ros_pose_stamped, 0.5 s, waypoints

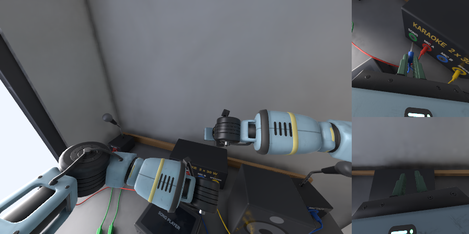R 640 -181 1008, 70 -10 -70, -13 -99 1, 24. L 506 -31 875, 63 23 -74, 18 -97 -15, 14. Base. Camera 194 0 1363, 88 0 -48, 0 -100 0
right_pose: {position: {x: 0.6402, y: -0.1812, z: 1.0083}, orientation: {x: 0.921, y: -0.056, z: 0.384, w: 0.030}}
right_gripper: {position: 0.0245}
left_pose: {position: {x: 0.5059, y: -0.0311, z: 0.8747}, orientation: {x: -0.932, y: -0.058, z: -0.343, w: 0.104}}
left_gripper: {position: 0.0136}
base: {forward: 0.0000, left: 0.0000, turn_left: 0.000}

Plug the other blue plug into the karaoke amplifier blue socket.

right_pose: {position: {x: 0.6741, y: -0.1681, z: 0.9651}, orientation: {x: 0.903, y: -0.214, z: 0.361, w: 0.090}}
left_pose: {position: {x: 0.4870, y: -0.0802, z: 0.8614}, orientation: {x: -0.923, y: 0.121, z: -0.357, w: 0.077}}
left_gripper: {position: 0.0000}
base: {forward: 0.0002, left: -0.0001, turn_left: -0.001}
